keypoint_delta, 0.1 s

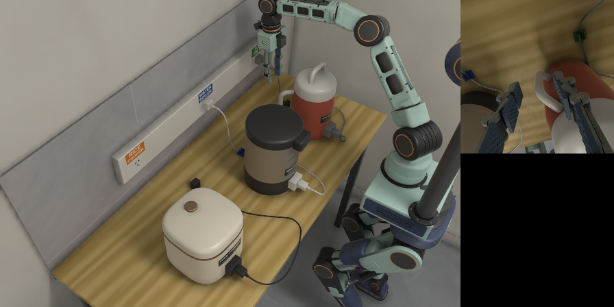R 168 1034 1389, 10 99 -7, 64 -1 77, 47. Base. Camera 1273, 0 73 69, 100 -1 0

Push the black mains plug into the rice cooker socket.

R495495490500499498500500498 B500500500
